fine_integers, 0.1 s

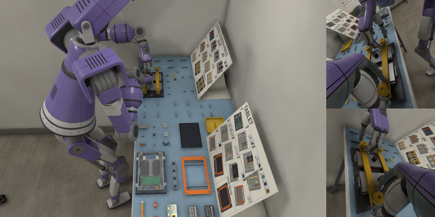R 330 34 55, 1 0 -100, 92 39 1, 38, tips 15 20 125, 24 74 126, 6 74 126, -10 40 66. L 422 202 56, 0 0 -100, 15 99 0, 39, tips 15 -20 124, 24 -74 126, 6 -73 125, -10 -40 66. Base. Camera -151 -986 1112, 34 58 -74, 86 -51 0
33042,3424,5476,17338,26155,79,3845,1491,2010,12476,2404,7351,12564,630,7360,12559,-1001,4035,6595,42175,20207,5559,-2416,-31308,-24,3881,1543,-1969,12433,2404,-7354,12568,586,-7347,12492,-1016,-4009,6588,0,0,0

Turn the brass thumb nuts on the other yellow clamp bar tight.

32869,3526,6176,17337,26155,79,3961,1500,1862,12478,2401,7497,12565,632,7506,12561,-998,4032,6535,42135,20232,6407,-2412,-31311,-25,3995,1539,-1826,12434,2353,-7411,12517,588,-7501,12491,-1015,-4009,6600,1,0,0
